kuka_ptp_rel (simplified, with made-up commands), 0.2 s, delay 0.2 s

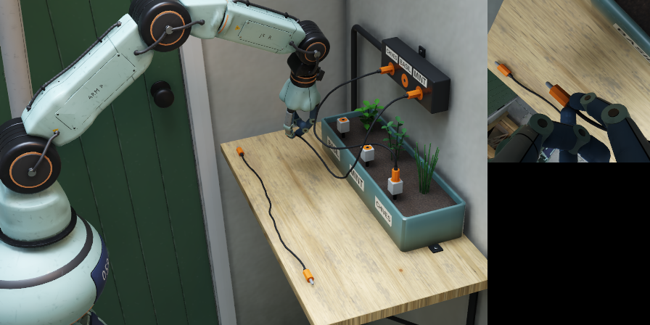R joints -20 43 69 12 66 81, 537 262 118, -15 19 -97, 39 -89 -23, 16, tips 0 28 101, 9 4 149, -9 4 149. Torso joints 291. Camera 402 -1213 985, 0 84 -54, 99 -6 -8

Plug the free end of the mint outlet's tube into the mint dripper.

PTP_REL {A1 -2.55, A2 -1.78, A3 1.99, A4 -12.37, A5 -1.04, A6 5.00}
GRIP(1.0)
